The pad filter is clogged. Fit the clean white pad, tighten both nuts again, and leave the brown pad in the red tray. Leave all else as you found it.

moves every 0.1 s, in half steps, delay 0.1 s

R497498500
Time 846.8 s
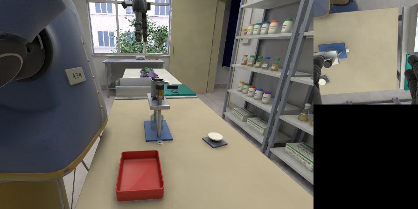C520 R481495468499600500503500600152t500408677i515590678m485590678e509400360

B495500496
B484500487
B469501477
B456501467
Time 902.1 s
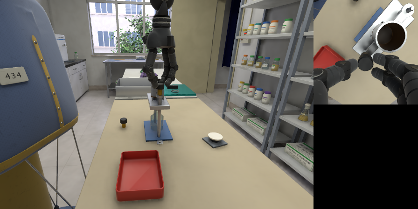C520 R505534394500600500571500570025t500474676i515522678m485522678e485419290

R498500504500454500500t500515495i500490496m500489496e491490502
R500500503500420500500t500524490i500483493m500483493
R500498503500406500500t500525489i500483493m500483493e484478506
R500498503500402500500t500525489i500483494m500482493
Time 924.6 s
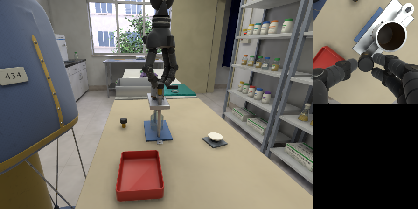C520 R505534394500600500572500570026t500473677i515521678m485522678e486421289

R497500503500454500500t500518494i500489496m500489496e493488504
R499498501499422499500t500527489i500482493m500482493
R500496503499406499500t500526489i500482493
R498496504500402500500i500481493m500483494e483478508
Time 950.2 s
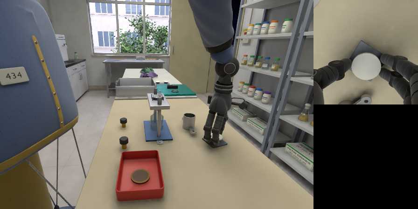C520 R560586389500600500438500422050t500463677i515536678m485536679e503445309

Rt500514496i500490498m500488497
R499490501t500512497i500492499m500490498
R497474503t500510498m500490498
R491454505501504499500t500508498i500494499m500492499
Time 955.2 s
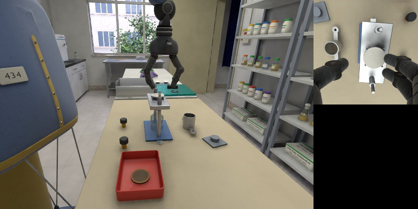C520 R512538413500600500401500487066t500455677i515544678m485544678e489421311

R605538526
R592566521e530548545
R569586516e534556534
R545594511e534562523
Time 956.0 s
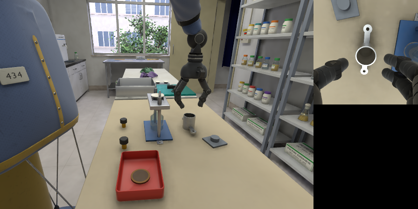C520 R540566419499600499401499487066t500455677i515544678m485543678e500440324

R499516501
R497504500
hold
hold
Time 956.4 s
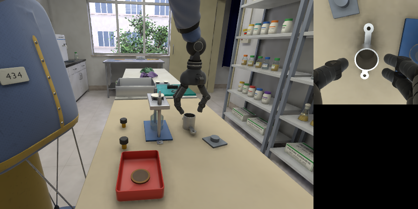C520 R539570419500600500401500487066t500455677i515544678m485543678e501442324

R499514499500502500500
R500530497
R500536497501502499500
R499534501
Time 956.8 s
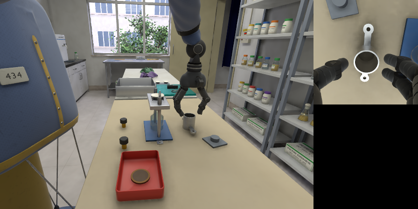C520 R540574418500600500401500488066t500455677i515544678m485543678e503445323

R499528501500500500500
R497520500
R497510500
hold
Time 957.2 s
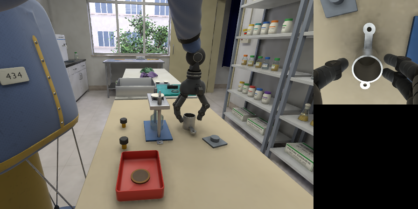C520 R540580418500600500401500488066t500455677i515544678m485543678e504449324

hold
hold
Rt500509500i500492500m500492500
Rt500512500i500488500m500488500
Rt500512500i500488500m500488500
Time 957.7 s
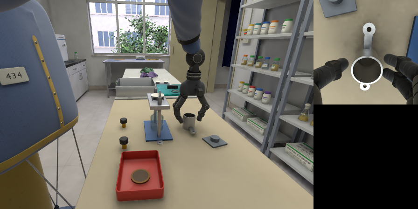C520 R540580418500600500401500488059t500459677i515541678m485540678e504449324

Rt500504499i500498500m500497500
Rt500510497i500494499m500492498
Rt500520493i500487496m500485495
R499490501t500524492i500483495m500481495
R499476501t500525492i500482495m500479495
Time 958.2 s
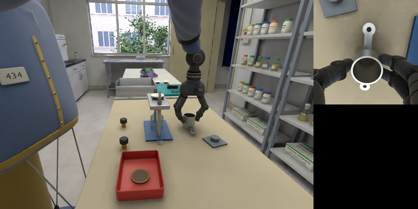C520 R540580418500600500401500488045t500466676i515533677m485535678e504449324

R497456500
R494438500e485462495
R487416501t500523493i500483496e476448492
R479394498e471440486
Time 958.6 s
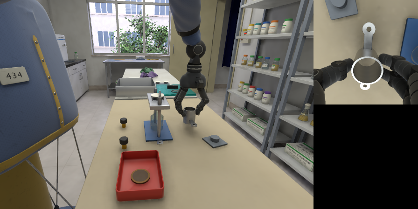C520 R539568418500600500401500488045t500467676i515533677m485535678e501440322

R468386494t500522493i500484496m500480495e466436480
R455386492e464436476
R441394491t500521493i500485496m500481495e463438474
R433400488t500520494m500482495
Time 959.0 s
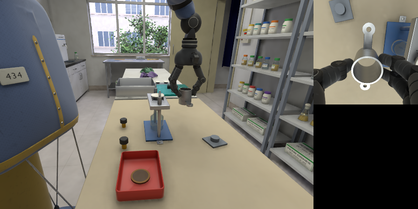C520 R530544416501600500401501489045t500467676i515533678m485535678e492425316

R420412486499498501500
R412426483
R413448484
R420472486e484482471
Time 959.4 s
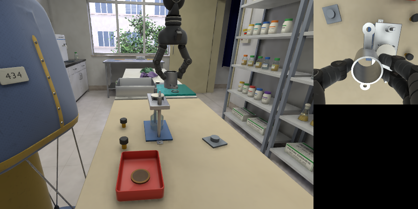C520 R512528413501600500401501488045t500466676i515533678m485535678e485415308

R440496490e494496481
R463516495e506508489
R482520498e510514496
R493510501e507508499
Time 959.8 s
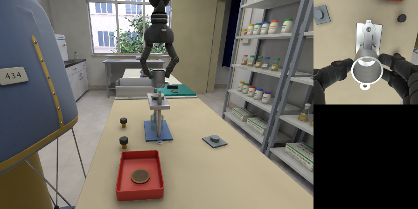C520 R503530411501600500401501488045t500466676i515533678m485535678e485415306

hold
hold
hold
hold
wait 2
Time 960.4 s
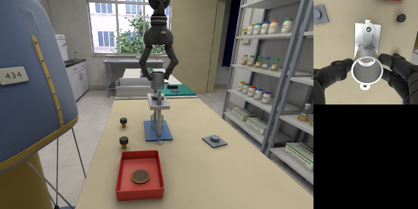C520 R503531411500600500401500488045t500466676i515533678m485535678e485416306

R497496503
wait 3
R499498501
R501500501
R501504501500502500500
R499506501
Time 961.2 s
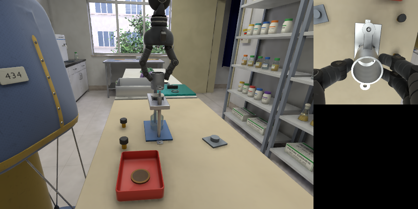C520 R503532411500600500401500488045t500466676i515533678m485535678e486416306

R499508501
R499506501
R499506501
R499506501
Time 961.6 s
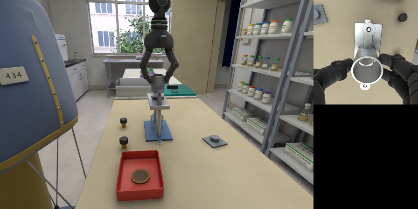C520 R503534411500600500401500489045t500466676i515533678m485535678e487418306

R499506501
R497506503
R497506503
R499506501
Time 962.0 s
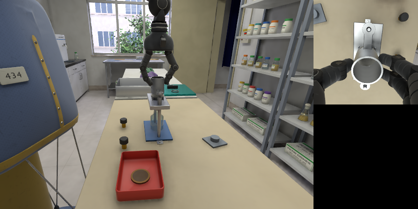C520 R503536411500600500401500489045t500466676i515533678m485535678e488419306

R499508501
R499508501
R499506501
R499506501
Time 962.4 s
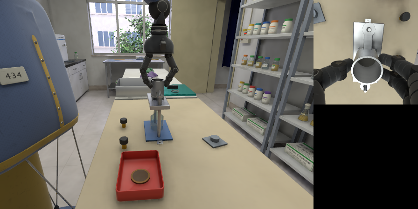C520 R503538411500600500401500489045t500466676i515533677m485535678e489420306

R497508503
R499496501
hold
hold
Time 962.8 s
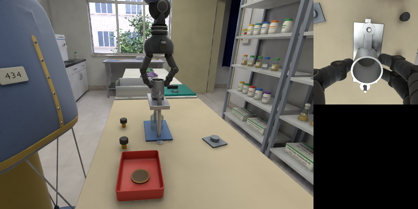C520 R503538411500600500401500489045t500466676i515533677m485535678e489420306

R497496503
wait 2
R497498503t500513497i500491498m500489498
Rt500502500i500498500m500498500
Rt500499500i500501500m500501500
Rt500498500i500503500m500503500
R499498501t500497500i500504500m500504500
R499496501t500494500i500506500m500506500
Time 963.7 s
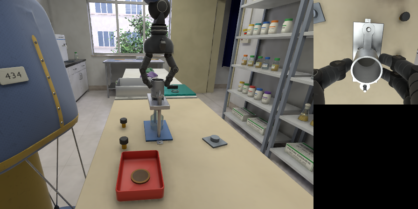C520 R503538411500600500401500489050t500463677i515535678m485537678e489420306

R499482501t500492500i500507500m500506500
R497466503t500494500m500504500
R497456503t500497500
R496454498500498500500
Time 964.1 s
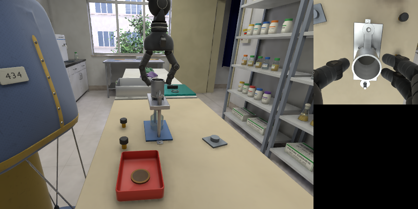C520 R503533411500600500401500489063t500456677i515541678m485542678e486417305

R484456485500490500500
R466460469500478500500
R443472443499462499500e466470439
R423492421497448500500e464476422
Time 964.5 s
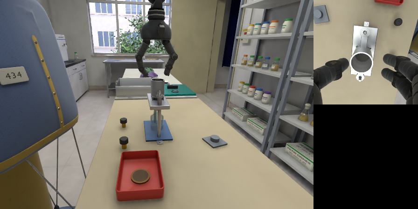C520 R498525406501600501403501476063t500456677i515542678m485542678e480411297

R418520415499438501500e476494417
R425546420499432501500e488510424
R437574433499428501500e506526444
R446594446497426503500e523538463
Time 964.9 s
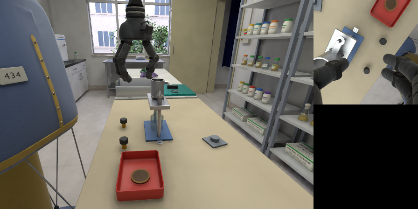C520 R481531387502600501425502434064t500456677i515542678m485543678e477412281

R458608460497426503500e538550485
R469614472499430501500e547560498
R478608482499440501500e549564509
R486596488499452501500e547562514
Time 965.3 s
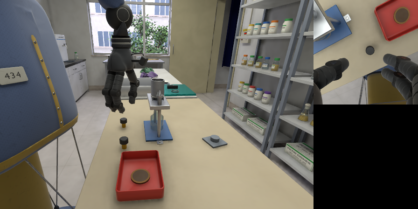C520 R473555379500600500471500404064t500456677i515542678m485543678e487424282

R492578494500464500500e539554513
R496560498501474499500e531544510
R499544501501484499500e521532508
R499530501500490500500e514524506
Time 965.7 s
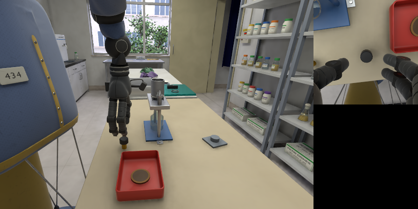C520 R472572377500600500496500400064t500456677i515542678m485543678e494433285

R499514501e507514502
Re503508497
hold
hold
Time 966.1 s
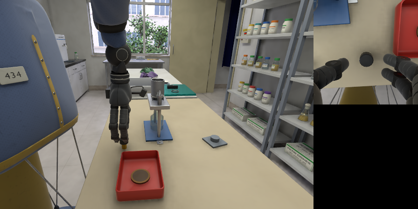C520 R472575377500600500499500400064t500456677i515542678m485543678e495435286

R500512503t500504500i500496500m500496500
R501528504t500512500i500488500m500488500
R501532504t500512500
R500524503t500507500i500494500m500494500
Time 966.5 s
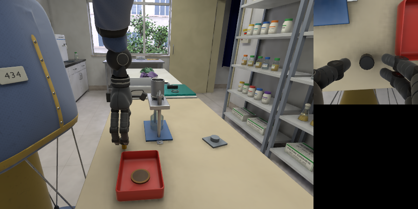C520 R472580377500600500499500400046t500465677i515534678m485534678e497439287

R497512500t500507498i500495499m500495499
Rt500503500i500498500m500497500
R497498503t500506498i500496499m500495499
Rt500513496i500490498m500490497
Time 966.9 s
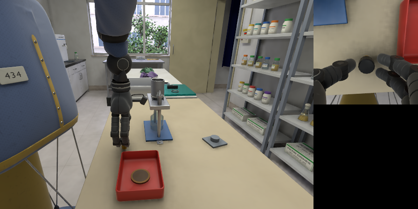C520 R472582377500600500499500400036t500471676i515530677m485530678e498440288

Rt500501500i500500501m500499500
Rt500506499i500496499m500495499
Rt500494503i500499502m500504502
Ri500497501
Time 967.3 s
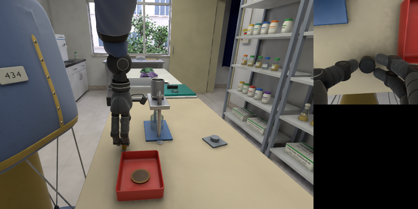C520 R472582377500600500499500400026t500476675i515525677m485525677e498440288

hold
Rt500499500i500501500m500501500
Rt500511497i500494498m500492498
Rt500503500i500497500m500497500
Rt500503501m500496501
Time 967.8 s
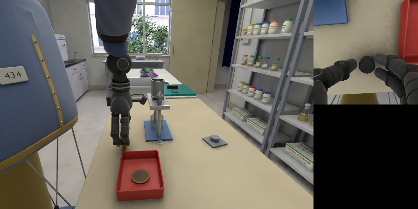C520 R472582377500600500499500400025t500476675i515523677m485525677e498440288

Rt500500501i500499500m500500501
Rt500512496i500492498m500492498
Rt500515494i500490496m500490496
R499492501499498499500t500512495i500492497m500492497
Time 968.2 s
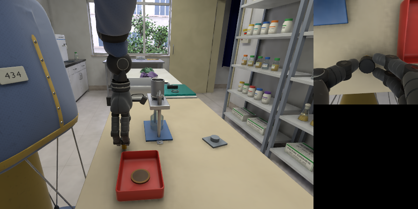C520 R472582377500600500499500400022t500478676i515522678m485524678e498440288

R500476503499496499500t500510496i500491497m500492497
R503452506500486500500t500509497i500492498m500493498
R508428506500468500500t500508498e464448476
R518408511500450500500e452432476
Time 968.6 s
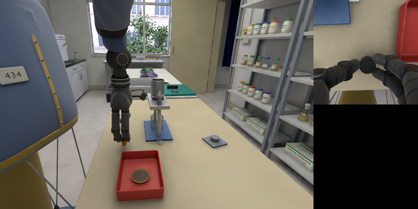C520 R473575378500600500507500400021t500478676i515522678m485523677e493433285

R530396518499432501500t500509497e449430479
R543396523499422501500t500511496i500491497m500492498e451436485
R551402527499420501500e455442492
R554410527499420501500t500510496m500493498e457448501
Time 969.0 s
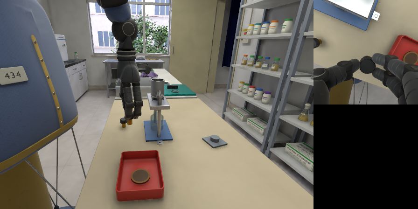C520 R481553381500600500557500418021t500478676i515521678m485523678e482417283

R557414530499422499500t500509497i500492498
R559414533499424499500m500494499
R559426533500434500500
R557442530500448500500
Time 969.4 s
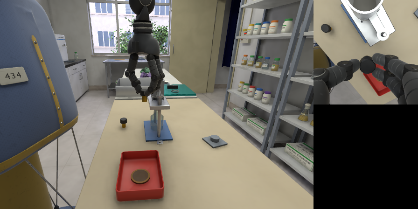C520 R494534387500600500593500463022t500478676i515521678m485523678e474407286

R546466523499464499500t500508497i500493497m500494498
R532488517499478499500t500507498i500493498m500495498
R517498509500488500500i500494498
R504498504
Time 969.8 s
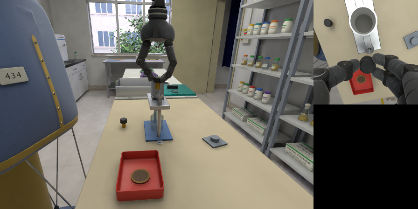C520 R503528392500600500599500486022t500478676i515521678m485523678e473405290

Rm500496499
hold
hold
hold
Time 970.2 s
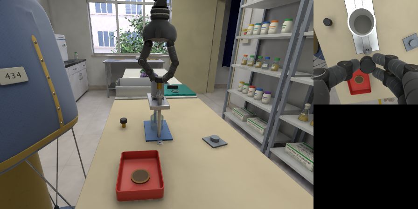C520 R503528392500600500599500487022t500478676i515522678m485524678e473405290

Rt500507498
R500498506
R501498510
R499500511t500506498m500496499
R499500511
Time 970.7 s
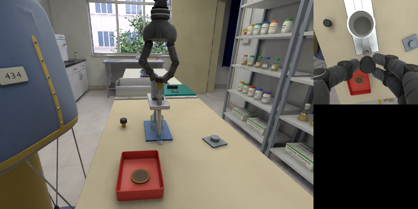C520 R504528393500600500599500487022t500478676i515521678m485524678e474405292

R501500510m500497499
R501502510i500495498
R498502510e501498510
R498502510
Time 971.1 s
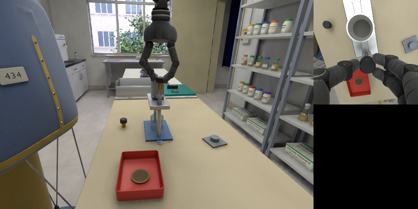C520 R504529394500600500599500487022t500478676i515522678m485524678e474405293

R498504507
R500508503t500507497i500494498m500496499
R500510500i500493498
R499510501
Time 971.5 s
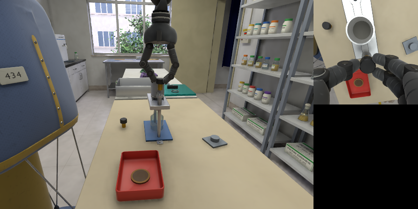C520 R504531395500600500599500487022t500478676i515522678m485524678e475406294

R497508503t500508497i500492498m500495499
R497508503t500509497m500494499
R499508501i500491497m500494498
R500508503
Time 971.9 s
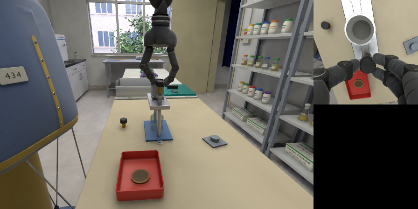C520 R504533395500600500599500487022t500478676i515522678m485524678e476407294

R500508503i500492497
R500506503
R500496503i500494499m500496500
hold
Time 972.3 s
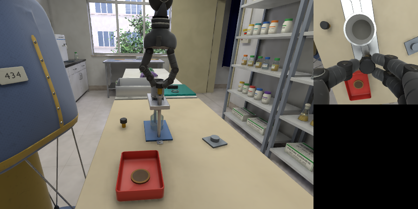C520 R504534395500600500599500487021t500478676i515520677m485523678e477408294

R500498503
hold
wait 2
R501498501500504500500t500511496i500493497m500495498
R503498500500512500500t500517494i500488496m500490497
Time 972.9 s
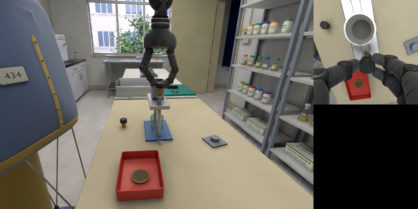C520 R504534395500600500599500486021t500477676i515520678m485523678e477408294

R503498500500544500500t500519492i500487495m500489496
R503498500500578500500t500520491i500487495m500489496
R503498500501594499500t500520492m500489497
R501498499501596499500e518524490
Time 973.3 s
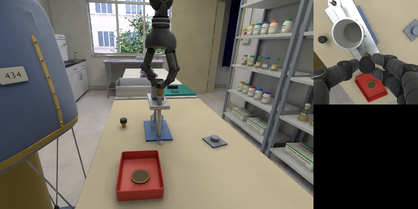C520 R504534395500600500580500441020t500478676i515519677m485522678e480412292

R501496499500596500500
R500498500500596500500
R499498499500596500500
R499496499500596500500
